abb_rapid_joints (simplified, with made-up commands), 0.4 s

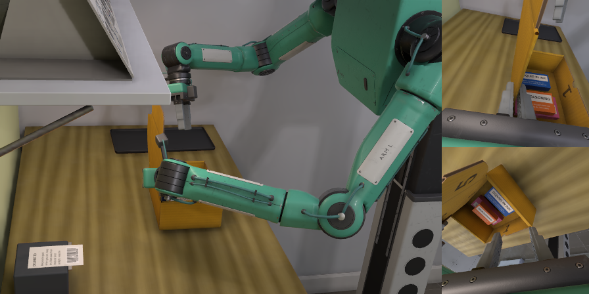R joints 24 45 -29 103 78 -90 60, 514 -260 183, -9 46 -88, -48 -80 -37, 45. L joints 29 11 -30 74 80 -70 106, 615 -23 142, 0 -88 -47, -100 1 -1, 7. Torso joints 868. Base. Camera 822 1290 862, -24 -87 -42, -97 22 9
T_ROB_R: MoveAbsJ [24.4,45.3,-29.5,103.0,77.6,-90.4,60.2], v10, fine, tool0;
T_ROB_R: g_MoveTo 45.3;
T_ROB_L: MoveAbsJ [28.6,10.7,-30.5,74.3,80.4,-70.3,106.5], v10, fine, tool0;
T_ROB_L: g_MoveTo 7.2;
Set_torso [868.1];
Set_base [0.0,0.0,0.0];

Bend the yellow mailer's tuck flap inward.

T_ROB_R: MoveAbsJ [25.9,42.7,-21.9,90.3,97.6,-95.8,68.6], v150, fine, tool0;
T_ROB_L: MoveAbsJ [28.4,10.7,-30.4,74.5,80.4,-70.1,106.5], v10, fine, tool0;
T_ROB_L: g_MoveTo 7.1;
